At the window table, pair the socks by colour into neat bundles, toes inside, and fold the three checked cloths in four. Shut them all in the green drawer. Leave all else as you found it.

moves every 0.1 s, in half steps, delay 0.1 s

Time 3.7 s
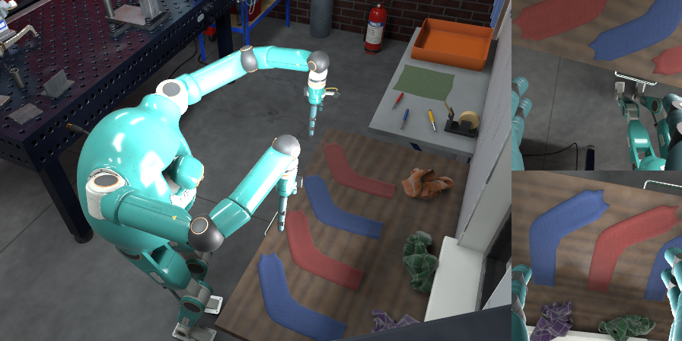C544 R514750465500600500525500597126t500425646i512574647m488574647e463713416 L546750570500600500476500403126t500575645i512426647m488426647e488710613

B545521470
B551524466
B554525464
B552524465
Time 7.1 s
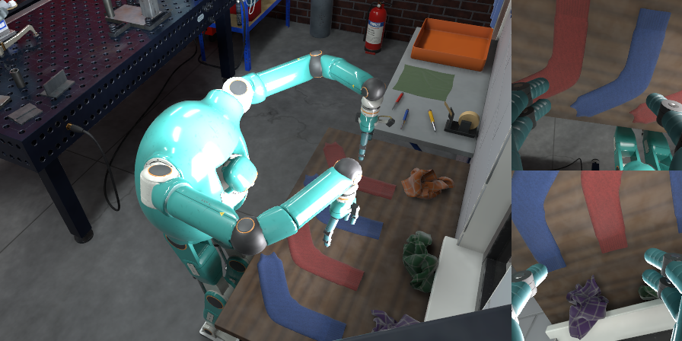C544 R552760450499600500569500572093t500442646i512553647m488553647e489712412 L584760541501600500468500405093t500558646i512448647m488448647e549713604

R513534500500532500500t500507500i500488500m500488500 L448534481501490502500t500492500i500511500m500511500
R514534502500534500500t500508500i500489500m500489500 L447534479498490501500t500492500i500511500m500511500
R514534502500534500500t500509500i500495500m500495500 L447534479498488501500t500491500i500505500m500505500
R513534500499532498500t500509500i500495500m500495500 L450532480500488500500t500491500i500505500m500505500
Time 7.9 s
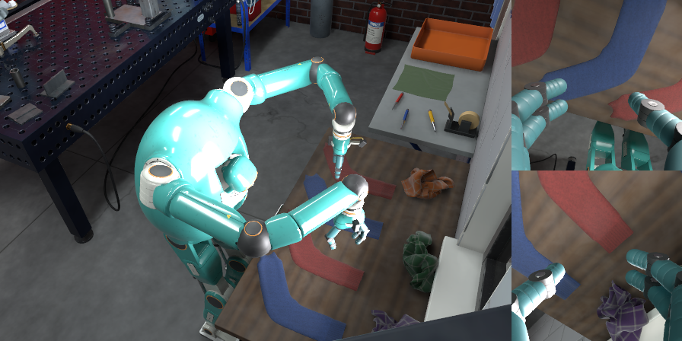C544 R558775450499600500595501530060t500459646i512537647m488537647e492719415 L562775531500600500484500401059t500539646i512463647m488463647e549720604

R513532500499532498500t500507499i500495499m500495499 L447534479500490500500t500493499i500505499m500505499
R514534502499532498500t500502500i500502500m500502500 L448534476500490500500t500499500i500498500m500498500
R513534500502532499500 L449534478500488500500
R513534500502534499500 L447534479499488503500
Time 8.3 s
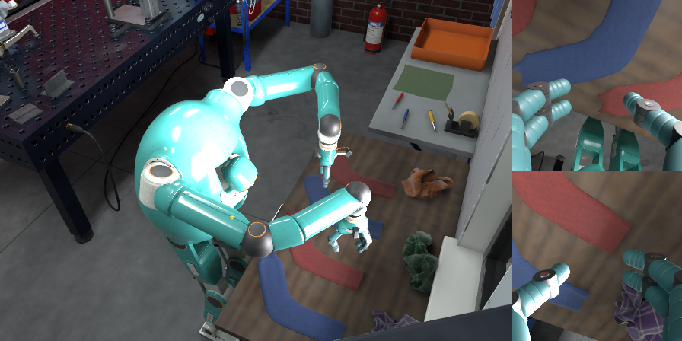C544 R561782451500600500600500506053t500464645i512534646m488534646e493723418 L550782526501600501492501400053t500536645i512466646m488466646e550724601

R513532500500534500500 L447532479498490501500t500501500
R512534501500532500500 L448534481500490500500
R512534503499532498500 L448534481500490500500
R513532500499532498500 L450534480500490500500
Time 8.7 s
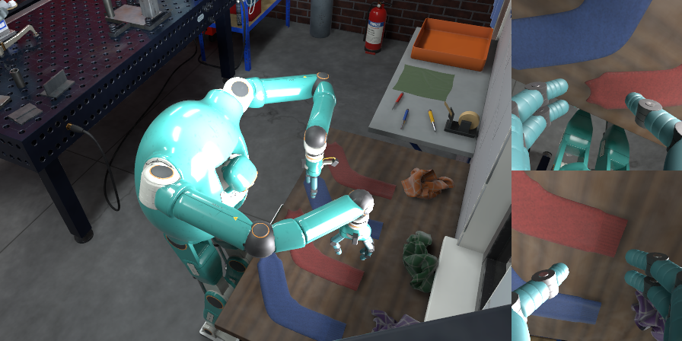C544 R563790451500600501598501481056t500463645i512536646m488536646e495728421 L539790521500600500500500400056t500537645i512464646m488464646e552731595

R513532500500532500500 L449534478500488500500
R513534500500530500500 L450532480500490500500
R512528501500526500500 L458526483500492500500
R507518501499518498500 L472518487500494500500
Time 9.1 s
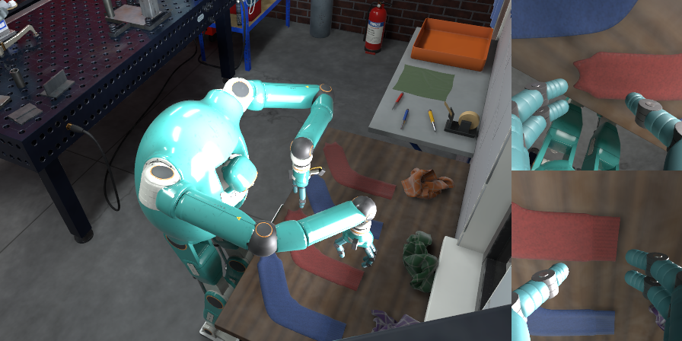C544 R566797451500600500591501458056t500463645i512536646m488536646e496732425 L528797517500600500508500400056t500537645i512464646m488464646e553738588

R504508500499510498500 L486510494
hold
hold
hold
R498510501 L501510497
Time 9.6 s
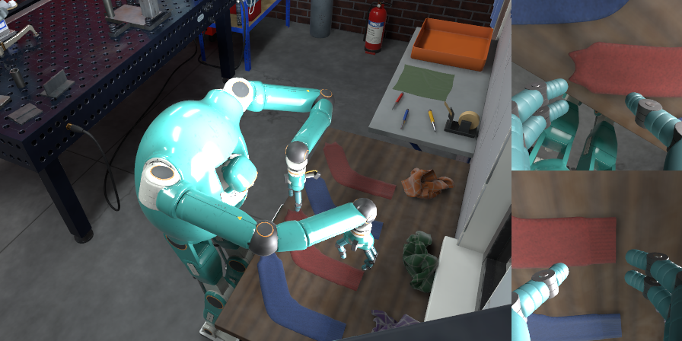C544 R567799451500600500588500452056t500463645i512536646m488536646e497733426 L525798515500600500510500400056t500537645i512464646m488464646e553741584

R495522503 L499522494
R491538504 L500536491
R490546503 L503546488
R490550503 L502550486
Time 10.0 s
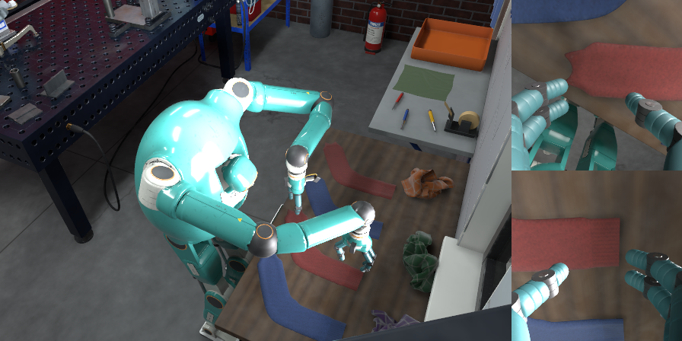C544 R566803451500600500588500452056t500463645i512536646m488536646e496736426 L525803514500600500510500400056t500537645i512464646m488464646e552744584

R488550503 L501548488
R493544504 L500542491
R495536503 L501536493
R498528501 L500528496
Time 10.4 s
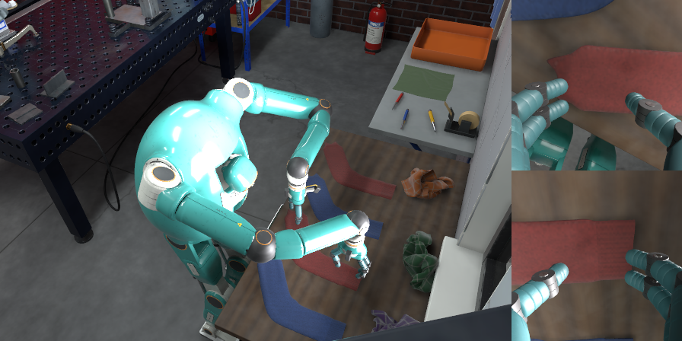C544 R564814452500600500588500453056t500463645i512536646m488536646e495742426 L525814512500600501510501400056t500537645i512464646m488464646e550750582

R498522501 L499522498
R500516500 L500516500
R500510500 L501512502
R500506500
